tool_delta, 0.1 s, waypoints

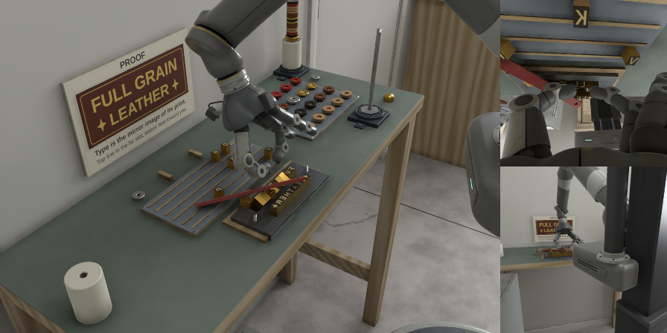R 29 583 844, 39 90 -21, 56 -4 83, 22, tips 0 -24 158, 30 123 158, 0 21 160, -30 123 159. Base. Camera 631, -2 57 82, 100 3 0

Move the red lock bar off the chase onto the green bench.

R499498489500500500508t500496500i500502499m500505500r500502498 B500500500
